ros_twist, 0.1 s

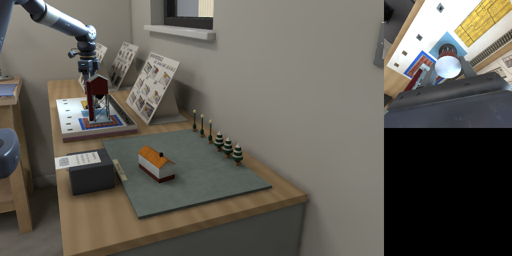R 462 315 152, 1 -1 -100, 48 88 0, 56. Base. Camera 303 -1121 452, 39 86 -33, 91 -40 1

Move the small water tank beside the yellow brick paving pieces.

twist: {linear: {x: 0.019, y: -0.015, z: -0.020}, angular: {x: -0.01, y: -0.01, z: -0.04}}
gripper: {position: 0.051}
cmd_vel: {linear: {x: 0.000, y: 0.000}, angular: {z: 0.00}}
